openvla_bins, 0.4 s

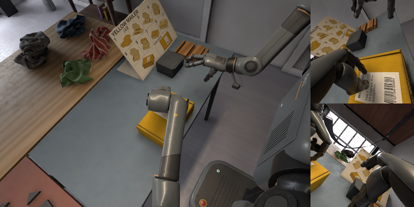R 188 -145 829, -47 23 85, -76 -59 -26, 96, tips 17 -13 122, 29 101 125, 6 107 125, -13 41 66. L 49 2 824, 9 52 85, -4 86 -51, 6, tips 17 -31 123, 25 -62 125, 6 -44 75, -13 -40 67. Base. Camera 794, -10 -55 -83

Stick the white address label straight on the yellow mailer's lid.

128 128 128 128 128 128 255 128 128 128 128 128 128 128 128 128 128 128 128 128 134 139 128 128 128 16 128 128 128 128 128 128 128 128 128 128 128 128 128 128 128
